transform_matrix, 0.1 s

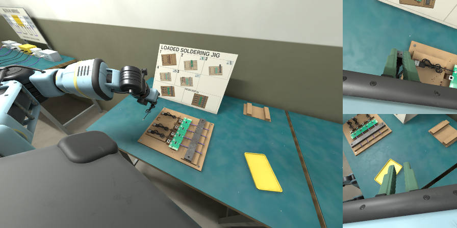R 579 -225 218, 20 74 -65, 97 -26 0, 17. L 514 388 83, 52 14 -84, 27 -96 0, 13. Base. Head 36 45. Camera 205 48 449, 57 41 -71, 59 -81 0
right matrix: 0.163 0.967 0.198 0.579 0.626 -0.256 0.737 -0.225 0.763 0.004 -0.647 0.218; gripper: 0.017
left matrix: 0.812 0.265 0.520 0.514 0.223 -0.964 0.143 0.388 0.539 0.000 -0.842 0.083; gripper: 0.013
base: 0.000 0.000 0.000
head: 0.631 0.791

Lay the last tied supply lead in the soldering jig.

right matrix: 0.163 0.967 0.198 0.579 0.626 -0.256 0.737 -0.225 0.763 0.004 -0.646 0.218
left matrix: 0.768 0.420 0.483 0.510 0.353 -0.907 0.228 0.380 0.534 -0.004 -0.845 0.084; gripper: 0.000
